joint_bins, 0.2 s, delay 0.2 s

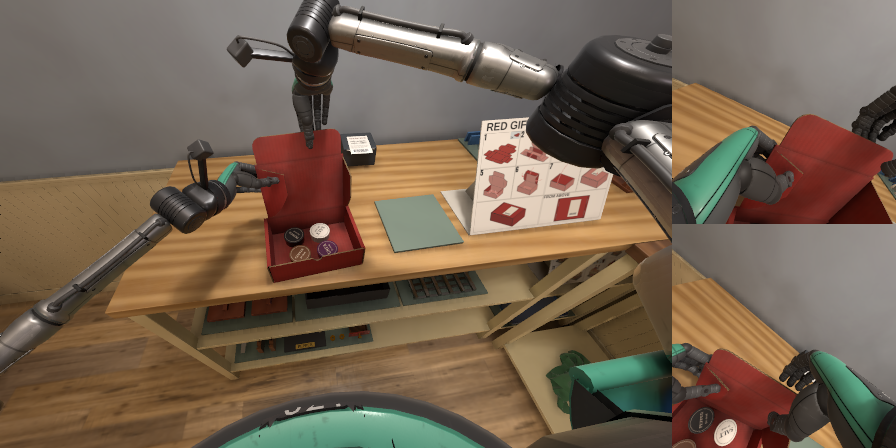R joints 97 23 -87 82 66 -77 58, 582 -27 280, -5 -1 -100, 100 5 -5, 45, tips 15 17 124, 21 77 125, 4 77 125, -12 78 121, -27 79 109. L joints 33 43 -44 106 29 -33 101, 568 63 185, 31 -85 -43, -93 -36 4, 3, tips 15 -40 122, 18 -57 124, 4 -58 124, -13 -59 122, -28 -63 109. Torso joints 370. Base. Head -9 47. Camera 89 -12 546, 66 -10 -75, -15 -99 0

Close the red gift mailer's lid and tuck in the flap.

126 105 129 93 128 135 114 127 128 128 128 128 128 128 128 128 128 128 128 128 128 128 128 128 128 128 129 127 128 128 0 128 128 128 128 129 127 128 128 128 128 128 128 128 128 128 128 128 128 128 128 128
